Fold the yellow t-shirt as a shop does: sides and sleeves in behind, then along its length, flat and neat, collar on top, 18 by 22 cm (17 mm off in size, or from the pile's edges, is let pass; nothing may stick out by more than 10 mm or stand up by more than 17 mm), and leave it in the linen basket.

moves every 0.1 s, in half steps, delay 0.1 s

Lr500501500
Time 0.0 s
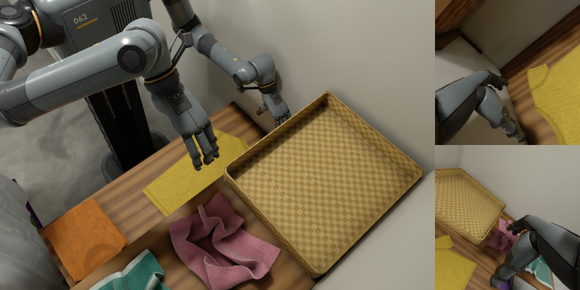C560 R492657344500600500564500423096t517487622i529606624m506607625r482607621e393631339 L554757419501600500436500577096t517513622i529394623m506393625r482393621e478723502

R495504504t500501500i500499500m500499500r500499500 L494502501t500499500i500501500m500501500
R487510508 L484506501500498500500
R479518512t500502501r500497500 L472510502500496500500t500496501i500502501m500502500r500502500
R472524515t500504501i500498501m500495500r500496500 L462512505500494500500i500502501m500505500r500505500
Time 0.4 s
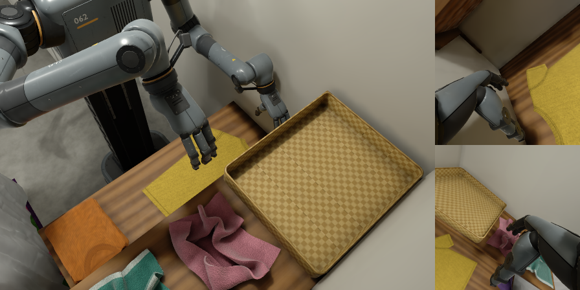C560 R490658345500600500564500423096t517488622i529605624m506606625r482606621e392632339 L552758419501600500435500576096t517511622i529395624m506394625r482394621e476723502

R464528519i500496501r500496500 L453516503500492500500t500497501i500504501
R461532524t500503501m500499500r500499500 L448520504500492500500t500497501i500503501m500501500r500501500e455500514
R457536526t500503500i500495500m500496500r500496500 L442520505500492500500t500496501i500504500m500504500r500503500e459496522
R456538527t500506501i500499500m500499500r501494500 L439522506502492501500t500492502i500503501m500502500r500505500e467490533
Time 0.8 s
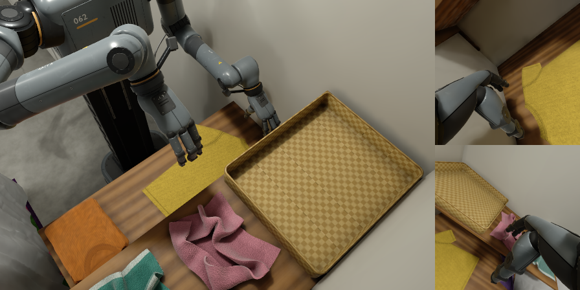C560 R481666350500600500564500423092t517493623i528600625m506602625r483601621e383634338 L540762420500600500431500572092t517507624i528399625m506398625r482398621e465723506

R454542526t500516502i500493502m500495500 L438524504500490500500t500497500i500502500m500502500r500502500e468488534
R454542526t500504500i500496500m500496500 L438524507500490500500t500497500i500503500m500505500r500504500e473486535
R454540526t500502499m500495500r500496500 L439524506500492500500t500499499r500505500e470488528
R457538526500498500500m500495500 L442522505500492500500t500497499i500503499m500505500e469490519
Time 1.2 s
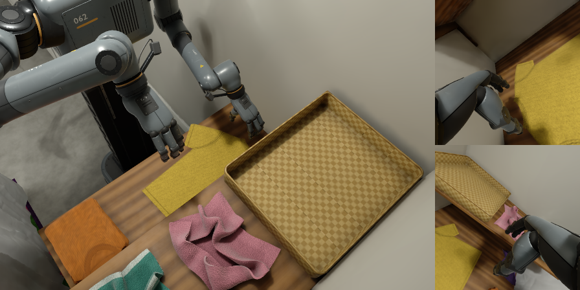C560 R472675356500600500564500423078t517501624i528594625m506597625r483595621e374636339 L527767421501600500426501567082t517502624i528404625m506404625r483404621e459720512

R461534524t500501500i500497500m500495500r500496500 L446520503502492501500t500497499i500503499m500505500r500505500e469490515
R466530520t500504500i500498500m500499500r500496500 L453516503500492503500t500496500i500503500m500505500e478490514
R474526516t500513501i499493501m500497500 L463516503499494502500t500496500m500501500r500503500e483492513
R481520513t500501500i500501500m500499500 L470514503500496500500t500489501i500506501m500502500
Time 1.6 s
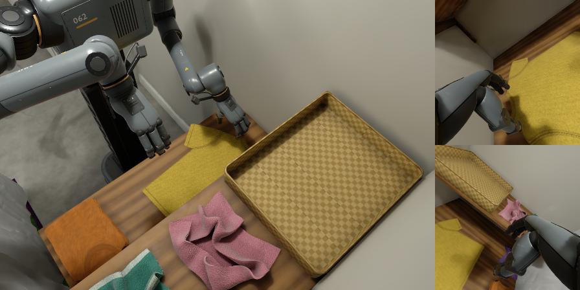C560 R464682360501600500564499423070t517505624i528591625m506593625r484590621e367637340 L516771422500600500422500562074t517498623i528407625m506409625r483409621e453718516

R487512508t500509500i500495500m500495500 L482506502t499499500i500502500
Rt500495499i500500499m500498500 Lt500497500m500502500
R500500500 L500500500t500504499i500500499
Lt500503500
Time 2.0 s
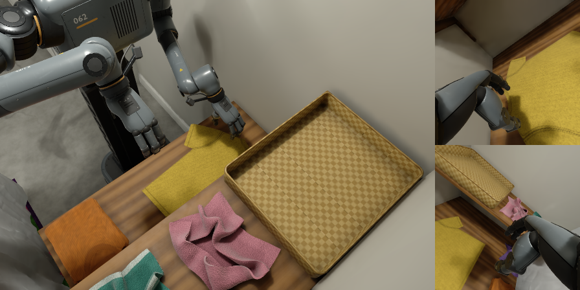C560 R462683361500600500564500423066t517506624i527589625m506590625r484590621e366637340 L514772422500600500421500562067t517494624i528410625m506410625r484410621e451718516

hold
hold
hold
R502502504503500500500
R509508511511502495500
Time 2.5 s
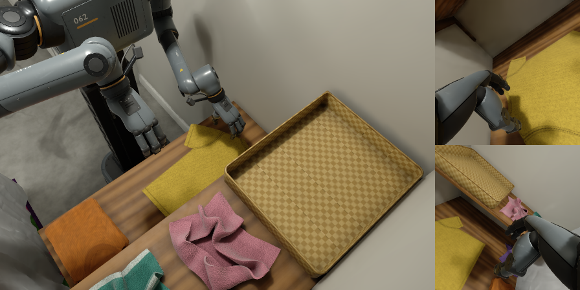C560 R462683361500600500564500423069t517504623i528590624m506590625r484590621e366638340 L514772422500600500421500562070t517497624i527411624m506410625r484410621e451718516

R518516523520504490500
R528524537528504485500
R534528552538508481500
R539528562551512477500
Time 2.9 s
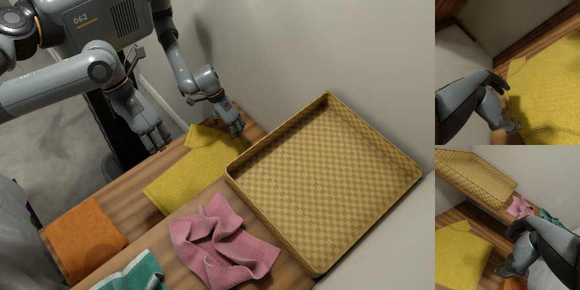C560 R467687368509598516562508422069t517504623i528590624m506590625r484590621e368643339 L514772422500600500421500562070t517497624i527411624m506410625r484410621e451718516

R545524572563516474500
R549518579573520474500
R549508582583526474500
R551496579596534473500
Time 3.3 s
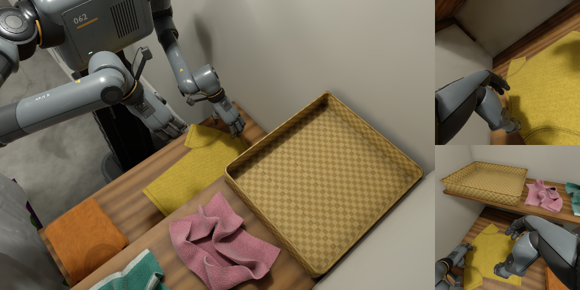C560 R478691386530576557556535425069t517504623i528590624m506590625r484590621e370656338 L514772422500600500421500562070t517497624i527411624m506410625r484410621e451718516

R552480567605540474500
R551466552615546477500
R548458525624550481500
R542456493631552486500
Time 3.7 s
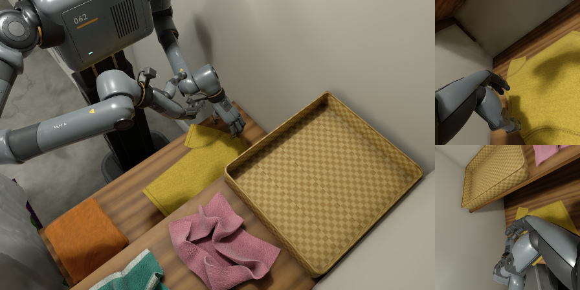C560 R490684400561510579545577455069t517504623i528590624m506590625r484590621e368676343 L514772422500600500421500562070t517497624i527411624m506410625r484410621e451718516

R535462461643554490500
R528478434660556497500
R517508404674556502500
R507548381680556504500
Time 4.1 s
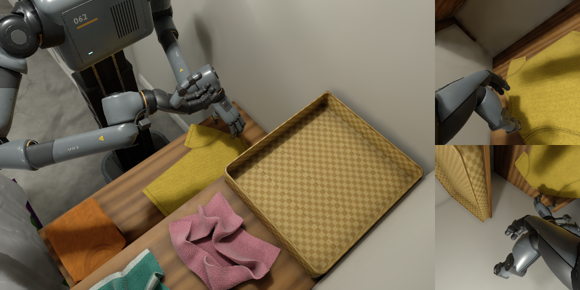C560 R498675388583447518545582534069t517504623i528590624m506590625r484590621e363698357 L514772422500600500421500562070t517497624i527411624m506410625r484410621e451718516

R490594370677558504500
R471638373674562502500
R448674391666566502500e470568627
R429698421658570500500e471548619
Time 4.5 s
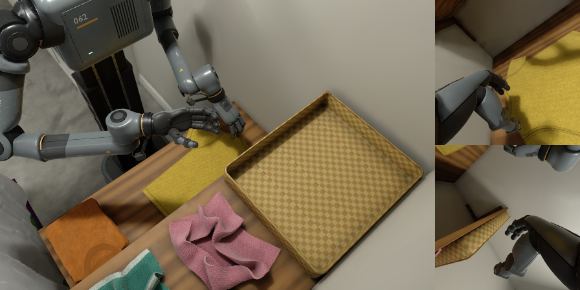C560 R495700358570490430571504570069t517504623i528590624m506590625r484590621e357714380 L514772422500600500421500562070t517497624i527411624m506410625r484410621e451718516

R414708458645572501500e476536616
R404708493632574502500e480526614
R402694523615572504500e483514606
R403674546603568505500e489506598
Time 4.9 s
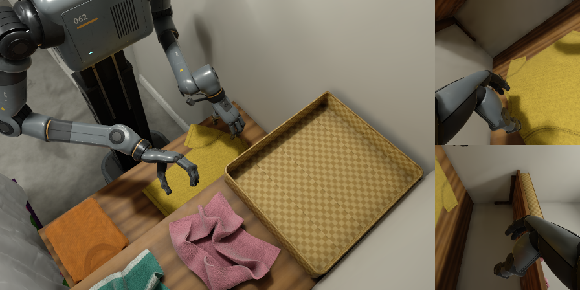C560 R475746351530569434592462502069t517504623i528590624m506590625r484590621e352720404 L514772422500600500421500562070t517497624i527411624m506410625r484410621e451718516

R408648562589564507500e491502587
R418624569575556509500e493498574
R432598567560546509500e497496559
R446570557544538507500e497494545
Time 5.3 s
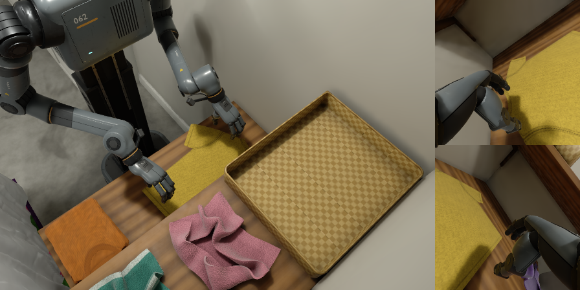C560 R455777366506598480581484444069t517504623i528590624m506590625r484590621e350720420 L514772422500600500421500562070t517497624i527411624m506410625r484410621e451718516

R464546543530526507500
R478526526519514504500
R492510511508506503500
R499502502
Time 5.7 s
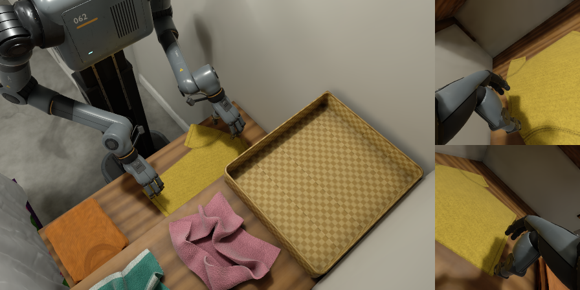C560 R448786375500600500571500429069t517504623i528590624m506590625r484590621e350719425 L514772422500600500421500562070t517497624i527411624m506410625r484410621e451718516

hold
R501500498500500500500
Ri500499500m500499500 L497500500t500499500r500501500
R500502500 L492504504500498500500e500496507
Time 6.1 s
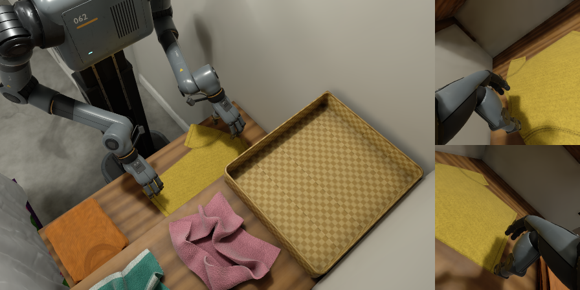C560 R448786375500600500570500429069t517504623i527590624m506590625r484590621e350719425 L514772422500600500421500562070t517497624i527411624m506410625r484410621e451718516

R498504499t500502500i500498500m500498500r500498500 L484506506500496500500t500498500i500502500m500502500r500502500e499494512
R500506500 L476510510500496500500t500496500i500504500m500501500e489492512
R500510500t500504500i500497500m500498500 L469514512500494500500t500499500i500503500m500502500e484490516
R500512500t500504500m500499500r500497500 L462520515500492500500t500497500i500503500r500502500e479488515
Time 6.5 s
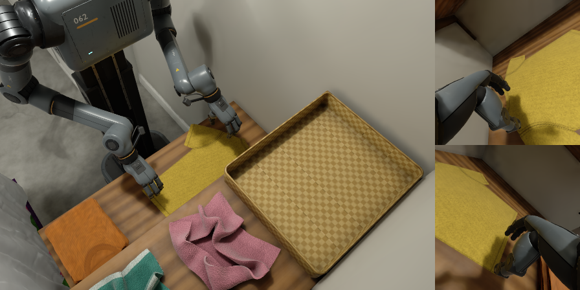C560 R448787375500600500571500429065t517506623i527588624m506588625r484588621e350719425 L509774424500600500419500559065t517494624i527414624m506411625r484412621e449716519

R497514500t500510500i500494500m500497500r500495500 L459522515500492500500t500489500i499507500m500504500r500504500e481486516
R499514502t500503500i500496500m500496500r500496500 L456526517500492500500t500496500i500502500m500504500e473484513
R499516502t500509500i500495500m500497500r500495500 L454530519500490500500t500492500i500506500m500504500r500505500e476486512
R500516500t499500500i500498500r500499500 L456534517500488500500t500501500i500501500m500501500r500502500e483488513
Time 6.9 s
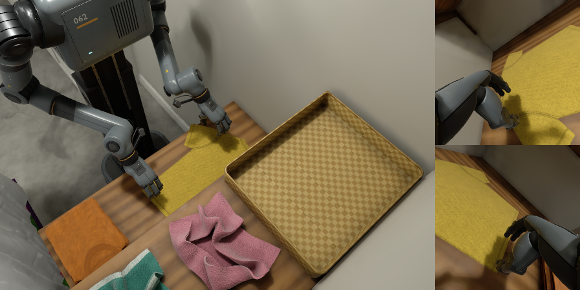C560 R448791375500600500570500429054t517513623i527582624m506584625r484583621e351719425 L500779428500600500416500553054t517488624i527418624m506416625r484416621e444713522

R498518499t500502500i500496500m500495500r500495500 L457538518502490501500t500498500i500502500m500501500r500505500e498490516
R498518499 L460538518502490501500t501488499i499507500m500505500e496490512
R499518502t500503500i500496500m500495500r500495500 L463538518500492500500t500497500i500504500r500504500e485492504
R499516502t500502500i500499500m500499500 L465538514500492500500t500499500m500505500r500503500e481494499
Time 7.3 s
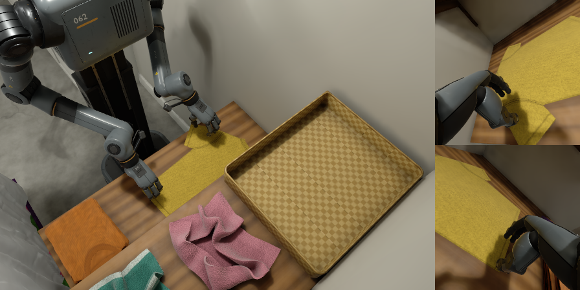C560 R447794375500600500571500429049t517514623i526579624m506580625r485579621e351720425 L492786431500600500412500548044t517481624i526423624m506419625r484420621e443711524

R497514500t501512499i500494499m500497499r500497500 L471538513500494500500t500498500i500502500m500501500r500504500e494498501
R500512500t500503500i500497500m500496500 L476536512500496500500t500489498i500506499m500502499e502500501
R500512500t500508499i500495500m500496500r500497500 L482534512499496502500t500499500i500502500m500504500r500503500e498502499
R500508500t499498501i500501501m500499501r500498500 L485528507499496502500t500498500i500501500m500503500r500502500e496502495
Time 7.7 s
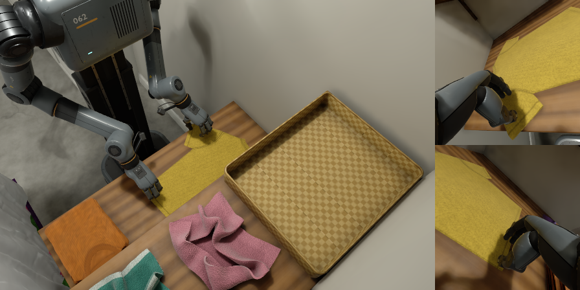C560 R447797375500600500570500429037t517522623i526574624m506576624r485575621e352720425 L486795434500600500410500544034t517475623i526428624m506423624r485424621e441711524

R500506500t500502500i500499500m500499500 L489520505t500505501i500498501m500503501
Rt500497501i500501500m500499500 L493510503m500502500
Rt500498500
hold
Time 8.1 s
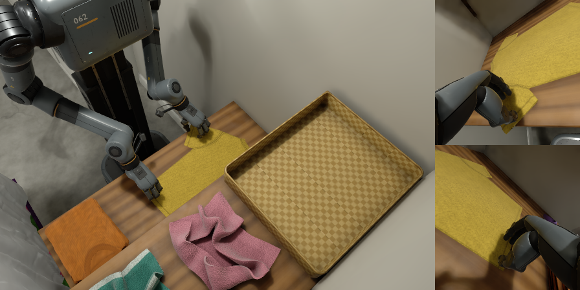C560 R447798375500600500570500429037t517521624i526574624m506575625r485574621e353720425 L484798434500600500410500543038t517480624i526426625m506426625r485426621e441711523

hold
R500504500 L500504500
R500508500 L500508500
R500510500 L502510501
R500510500 L502512501500498500500
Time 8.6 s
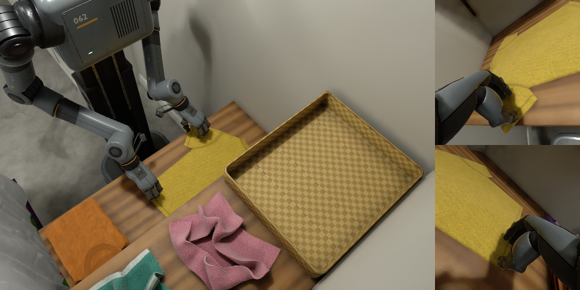C560 R447799375500600500571500429038t517520623i526574624m506574625r485574621e353720425 L484799434500600500410500543038t517480624i526426625m506426624r485426621e441711523

R500512500 L500512500e510506497
R500514500 L500512500e517506500
R500514500 L502512501e516506499
R500512500 L502514501
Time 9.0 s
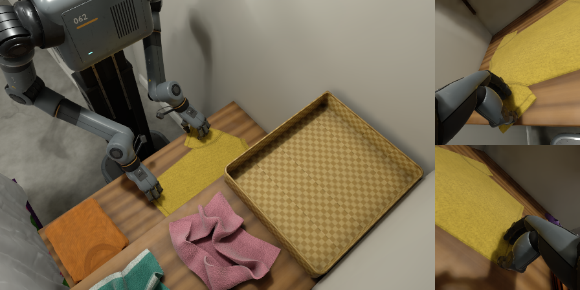C560 R447802375500600500570500429038t517520623i526574624m506574625r485574621e354721425 L484802435500600500409500542038t517480624i526426625m506426624r485426621e443712522

R500510500 L500512500
R500508500 L500508500
hold
L500504500
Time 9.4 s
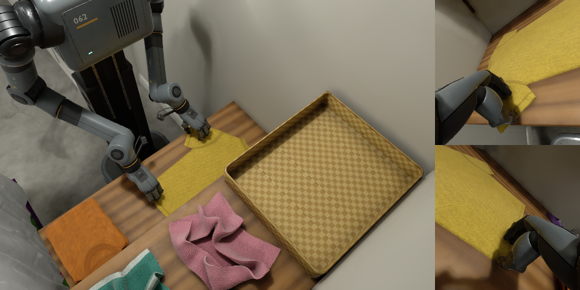C560 R447804375500600500571500429038t517520623i526574624m506574625r485574621e355721425 L484804435500600499409500542038t517480624i526426625m506426624r485426621e444713522

R501500498
Lt499500500
Lm500499501
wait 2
R502502501
R502504501
R500504500 Lm500498500
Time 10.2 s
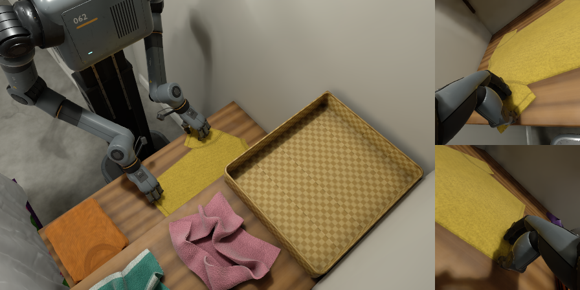C560 R447804375500600500571500429038t517520623i526574624m506574625r485574621e355721425 L484804435500600499409500542038t516480624i526426625m506427625r485426621e444713522

Li500499500
hold
Lt500501500
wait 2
R501502498t500501500r500496500 Lt501497500i500501500m500500501r500504500
R502502497t501508499i500496500m500498500r500495500 L501504498t501490498i500505499m500502499r501506500
